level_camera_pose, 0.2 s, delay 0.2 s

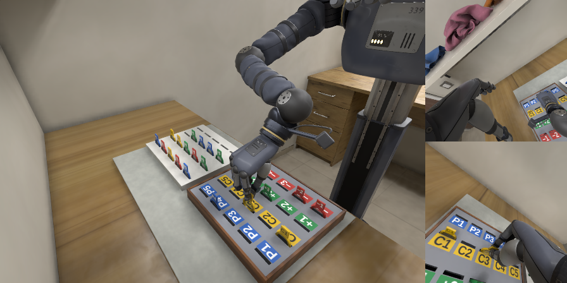R 72 380 373, -4 100 -2, -88 -5 -47, 0, tips 15 37 125, 17 51 125, 6 44 64, -10 41 58, -22 41 52. L 181 -3 312, 0 100 0, 78 0 63, 96, tips 15 12 123, 21 -106 124, 4 -106 125, -13 -107 122, -28 -104 102. Base. Camera 1325, -1 53 85, 100 3 0
R518595343496600498412495453000t500500500i500500500m500500500r500500500l500500500 L545499328500600500578500563096t500500500i500500500m500500500r500500500l500500500 B500500500

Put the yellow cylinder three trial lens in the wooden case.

R518597343t501510497i501494498l501499500
